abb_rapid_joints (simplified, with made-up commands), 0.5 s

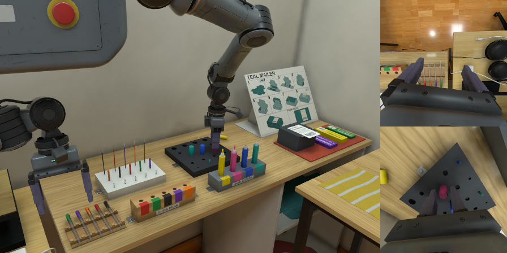R joints 19 73 -57 75 -50 -7 15, 313 -581 61, 0 1 -100, -93 36 0, 33. L joints -25 20 -68 127 -10 -101 76, -11 -13 170, -24 -6 -97, 4 100 -7, 94. Torso joints 583. Base. Camera -661 -22 624, 83 -38 -40, -41 -91 2
T_ROB_R: MoveAbsJ [19.2,72.6,-57.5,75.1,-50.1,-6.6,15.0], v10, fine, tool0;
T_ROB_R: g_MoveTo 33.4;
T_ROB_L: MoveAbsJ [-24.8,20.5,-68.3,127.1,-9.8,-101.1,75.9], v10, fine, tool0;
T_ROB_L: g_MoveTo 94.0;
Set_torso [582.8];
Set_base [0.0,0.0,0.0];

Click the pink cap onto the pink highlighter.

T_ROB_R: MoveAbsJ [19.0,70.7,-58.0,72.7,-48.6,-7.1,13.6], v30, fine, tool0;
T_ROB_R: g_MoveTo 0.4;
Set_base [-0.1,0.0,0.0];
